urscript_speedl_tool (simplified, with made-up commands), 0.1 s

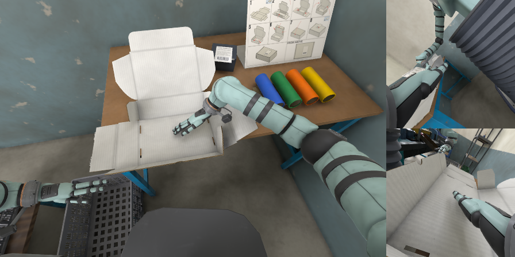R 16 532 303, 8 95 -30, -99 10 6, 25, tips 47 87 62, 23 120 81, 3 129 86. L -333 543 95, 34 94 9, -90 35 -25, 25, tips 47 -87 62, 22 -120 81, 3 -129 86. Base. Head 2 50. Camera 1336, 0 85 53, 100 0 0

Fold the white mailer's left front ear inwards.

right: speedl(in_tool([-0.006, 0.002, 0.002, 0.00, 0.00, 0.00]), a=5)
right: rq_move(223)
right: set_thumb([0.000, 0.000, 0.000])
right: set_index([0.000, 0.000, 0.000])
right: set_middle([0.000, 0.000, 0.000])
left: speedl(in_tool([-0.017, -0.102, 0.046, -0.07, 0.05, 0.03]), a=5)
left: rq_move(176)
left: set_thumb([0.000, 0.000, 0.000])
left: set_index([0.000, 0.000, 0.000])
left: set_middle([0.000, 0.000, 0.000])
set_base([0.000, 0.000, 0.00])
set_head([0.00, 0.00])
